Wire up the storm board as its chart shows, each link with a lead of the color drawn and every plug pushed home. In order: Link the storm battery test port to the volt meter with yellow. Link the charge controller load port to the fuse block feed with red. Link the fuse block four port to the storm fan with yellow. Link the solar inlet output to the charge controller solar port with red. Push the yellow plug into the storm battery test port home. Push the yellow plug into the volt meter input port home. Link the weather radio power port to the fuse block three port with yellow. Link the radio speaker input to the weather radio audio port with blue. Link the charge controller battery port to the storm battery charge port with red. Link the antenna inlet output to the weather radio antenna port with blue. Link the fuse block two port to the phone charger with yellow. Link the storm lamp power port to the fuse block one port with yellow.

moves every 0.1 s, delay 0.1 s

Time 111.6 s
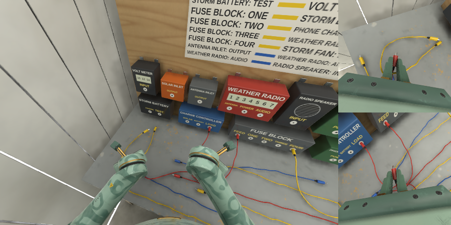C548 R547634305542582538566500425011e562619230 L458647312468582548583500555011e430618232 E500547

hold
hold
hold
hold
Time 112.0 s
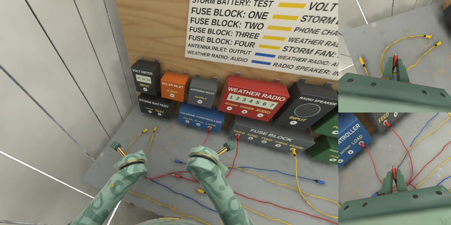C548 R547634305542582538566500425011e561619230 L458647312468582548583500555011e430618232 E500547

R498501505500498500500 L501497504500502500500
R495504512500496500500 L504493510500505500500
R490507522500492500500 L507487519500510500500
R486510531500489500500 L509482526500513500500
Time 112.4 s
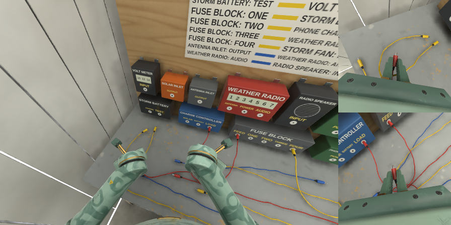C548 R544636310541582540571500429011e563618235 L459644316472582550587500549011e429618236 E500547

R483513539500486500500e518494539 L510478533500516500500e493495532
R481515544500484501500e521491544 L512476537500519500500e491492538
R481515546500484501500e519488544 L513474539500520500500e491490539
R483515545500484501500e516485542 L513474538500520499500e493488539
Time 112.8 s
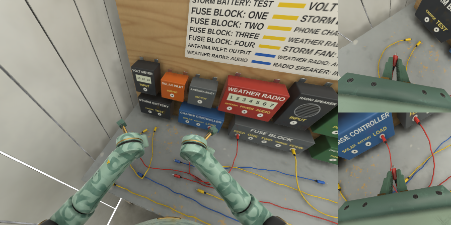C548 R537642328532582548584499446011e570615252 L465634331486582556597501524011e427615251 E500547

R487516544500485501500e514484538 L513474538500520499500e493485539
R491516542500487501500e511483534 L513474537500520500500e494483538
R496515537500490501500e508484529 L512476534500518500500e495482534
R499513532501492501500 L510479529500515499500
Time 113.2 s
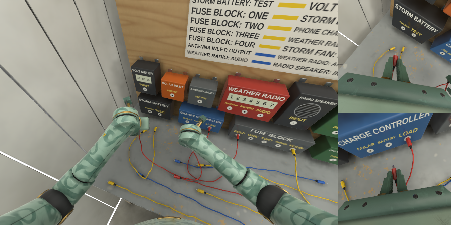C548 R533649346523582552592499462011e573608267 L470623347502582557600501496011e425608267 E500547

R500509523501495501500 L507484521500511499500
R500505514500497501500 L504490513500507500500
R500502506500498501500 L501495506500504500500
hold
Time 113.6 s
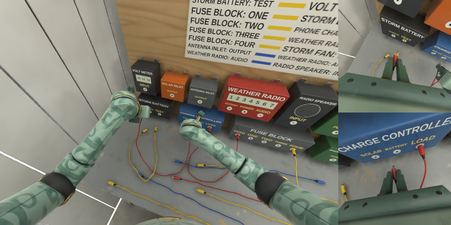C548 R533652353519582554594500467011e574605272 L472619354509582556599500484011e424604273 E500547

hold
hold
hold
hold
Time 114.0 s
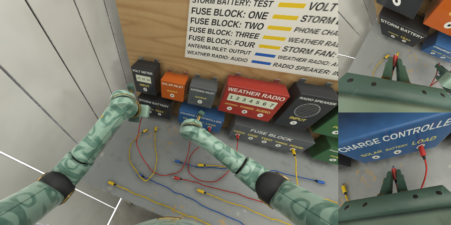C548 R533652353519582554594500467011e574605272 L472619354509582556599500483011e424604273 E500547

R499500500
R498500501
R498500501
hold
hold
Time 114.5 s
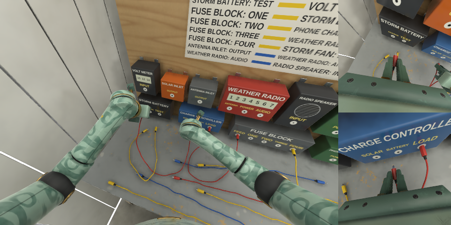C548 R532652354519582554594500467011e574605272 L472619354509582556599500483011e424604273 E500547

R499499500
R496500503
R491500507
R486500512
R483501516
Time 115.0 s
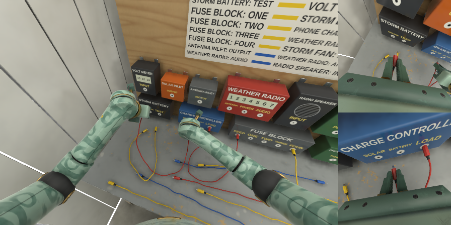C548 R530653356519582554594500467011e569604275 L472619354509582556599500484011e424604273 E500547

R485501516
R490500514
R497499512
R502499510
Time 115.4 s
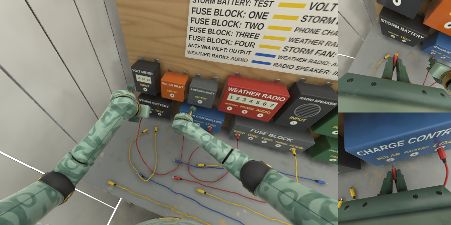C548 R525653362519582554594500467011e563601280 L472619354509582556599500484011e424604273 E500547

R503499509
R503500508
R503499508
R503499509
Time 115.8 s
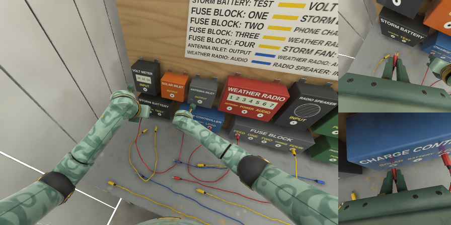C548 R526653366519582554594500467011e562599282 L472619354509582556599500483011e424604273 E500547

R503499509
R503499509
R503499509
hold
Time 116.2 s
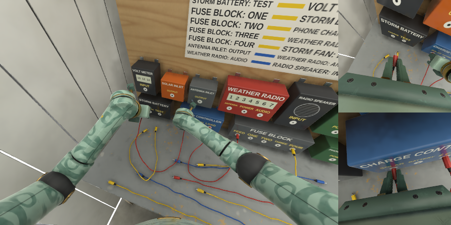C548 R526653368519583553594500467011e562598284 L472619354509582556599500483011e424604274 E500547

hold
R501499501
R500499498e505501499
R499499498
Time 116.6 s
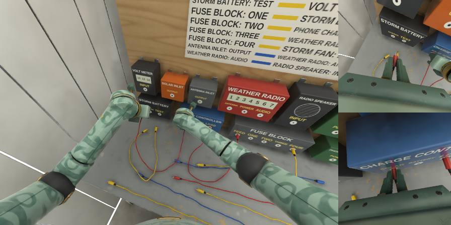C548 R526653367519582554594500467011e563598283 L472619354509582556599500483011e424604273 E500547

hold
hold
hold
R499499498500500500512
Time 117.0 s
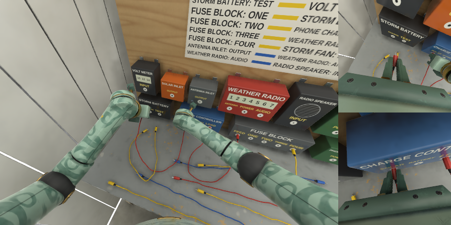C548 R526653368519582554594500467011e563598283 L472619354509582556599500483011e424604273 E500547

hold
hold
hold
R501499500
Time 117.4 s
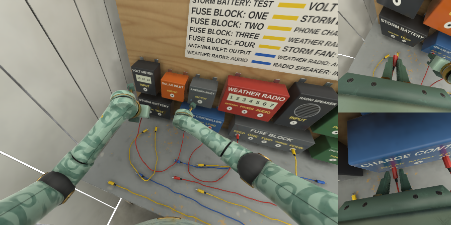C548 R526653367519582554594500467023e563598283 L472619354509582556599500483011e424604273 E500547

R500496498
R498493494
R496489489
R494485483
